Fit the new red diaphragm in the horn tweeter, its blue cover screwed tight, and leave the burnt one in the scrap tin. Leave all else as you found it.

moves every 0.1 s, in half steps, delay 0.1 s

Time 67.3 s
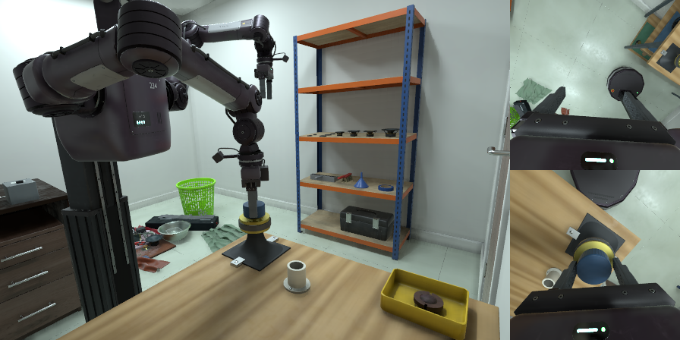C512 R496566423500600500502500600067e460469364 L513486547499600500473500404110e437419545

hold
R496500497500454500500
R496500497500408500500
R498498500500392500500e501472516
R498498500500392500500
R498498500500392500500
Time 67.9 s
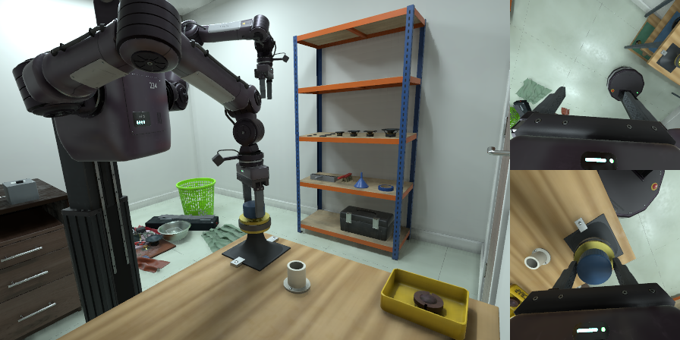C512 R496566423500600500441500581067e460464366 L513486547499600500473500404110e437419545

R496498499500390500500e499470518
R498498498500390498500
R498498498500392498500
R496498499500392500500e498470524
R496498499498392500500
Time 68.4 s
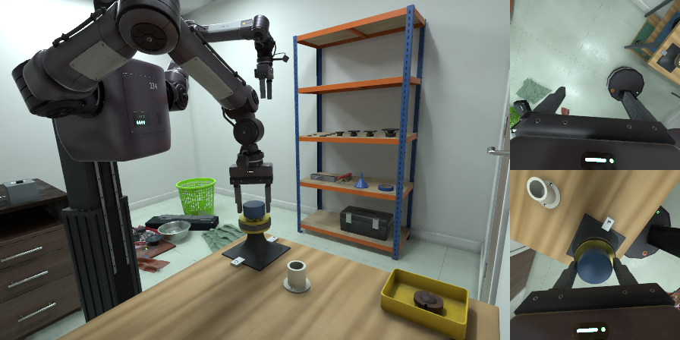C512 R496566423500600500400500500067e459458369 L513486548499600500474500404110e437419545

R498498500498390500500
R498500498500390500500e498472526
R498500498500392500500e497480518
R496498497500392500500e499494508
R496498497500392500500e500502500
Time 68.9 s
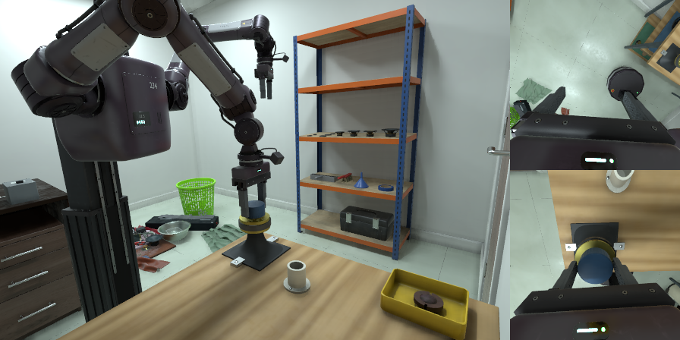C512 R496566423500600499449499414067e459450376 L513486548499600500474500404110e437419545

R498498498500392500500e502502500
R498500500500390500500e501498504
R498500500500390500500e502500502
R496498499500392500500e502504498
R496498499500392500500e500500500
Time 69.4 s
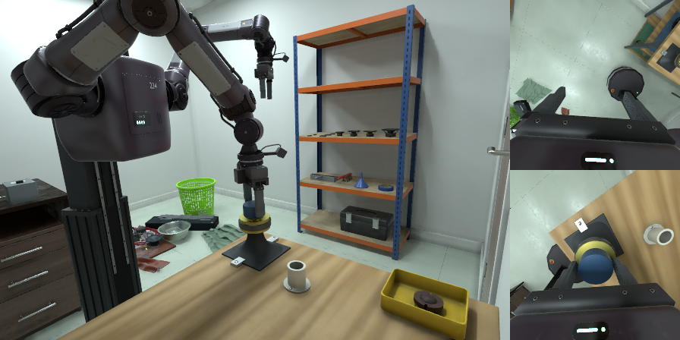C512 R496566423500600499549499413067e458449376 L513486547499600500473500404110e437419545

R498500498500390500500e500502500
R498500498500390500500e501500504
R498498500500392500500e501500504
R496498499500392500480e502504498
R496498499500390500500e502502502
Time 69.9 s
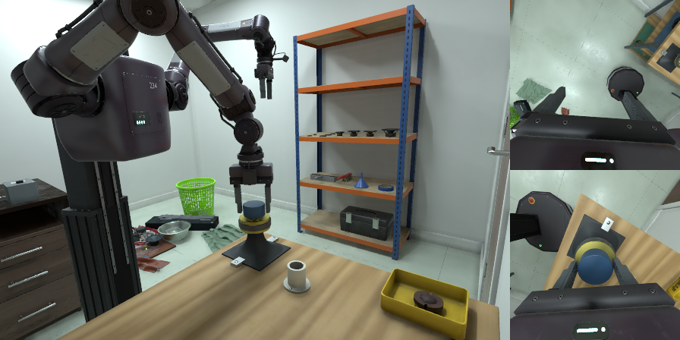C512 R496566423500600500600500508067e458449376 L513486547499600500473500404110e437419545

R498498498500398500500e502502502
R498500498500438500500
R498500500500486500500
R498500500500542500500
R498500500500588500500
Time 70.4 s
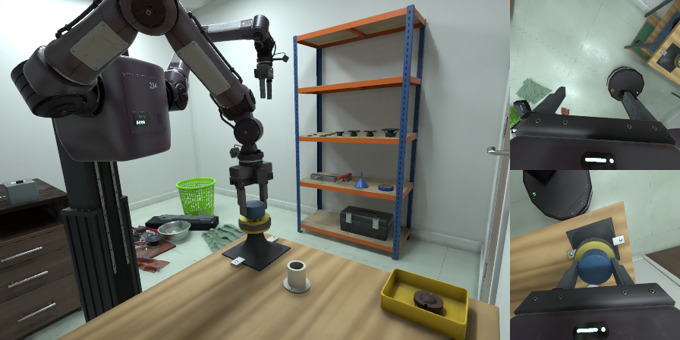C512 R496566423500600500580500561059e458449376 L513486547499600500473500404110e437419545

R498500500500606500500
R496500499502610500500
R496500497500610500500
R496500499500608500500
R496500499500610498500
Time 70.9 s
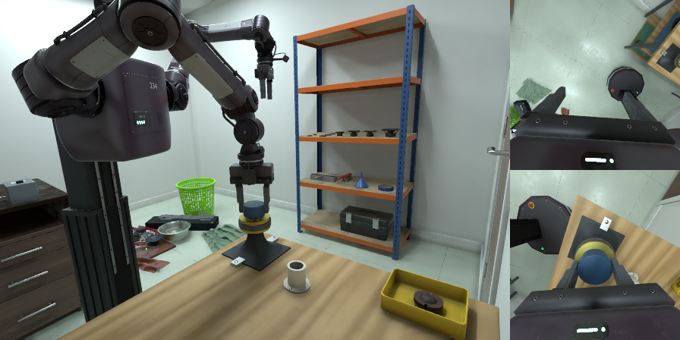C512 R496566423500600500596500471059e460457370 L513486548499600500474500404110e437419545

R494500499500610500500e504528488
R494500499500608500500
R494500499500608500500e503520494
R494500499500608498500
R494500501500610500500
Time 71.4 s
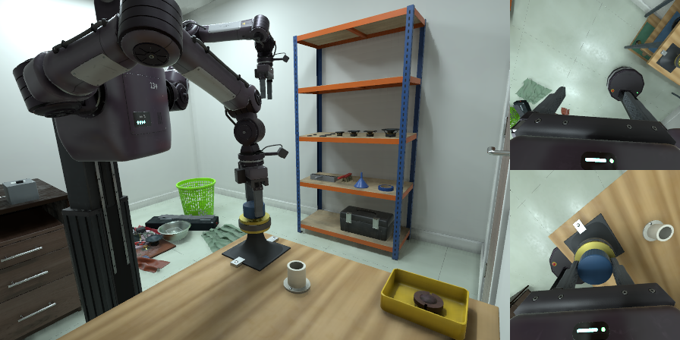C512 R497566423500600499524499403059e460465366 L513486547499600500474500404110e437419545

R494500501502610500500e503522496
R494500501502608500500e502510500
R494500501502608500500e501498504
R493500503502610500500
R493500503502608500500e502504502
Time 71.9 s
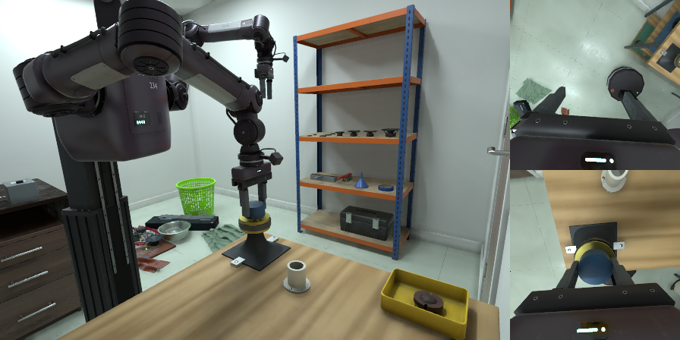C512 R497566422500600499428499431059e460468365 L513486547499600500473500404110e437419545

R495500503502608498500e502504502
R495500503502608498500e501498504
R495500503502608498500e501500504
R495500503502608498500e501500504
R497500504502608498500e502506502
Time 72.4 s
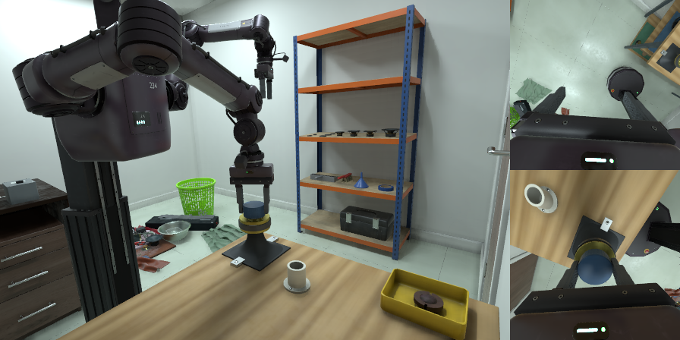C512 R496566422499600499407500537059e460468364 L513486547499600500473500404110e437419545

R497500504500610498500e502500502
R497500504500610498514e502504502
R498500502500608498509
R500500502500600498500
R500500502500562498500
